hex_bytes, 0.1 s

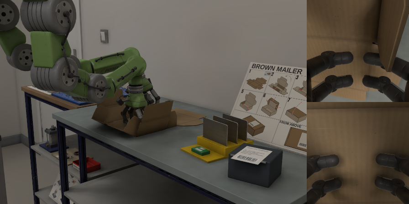R -73 461 1483, 0 100 1, -64 0 77, 46, tips 18 -31 130, 18 31 130, -18 31 130, -18 -31 130. L -14 432 1669, 33 94 1, -58 20 79, 12, tips 18 14 130, 18 -14 130, -18 -14 130, -18 15 131. Base. Camera 462, 0 23 97, 100 1 0

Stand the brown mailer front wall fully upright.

8008008008008008008C68008008008008008008008008008008008008427DB76B800800800E80800800800800800800800800800800800800800800800
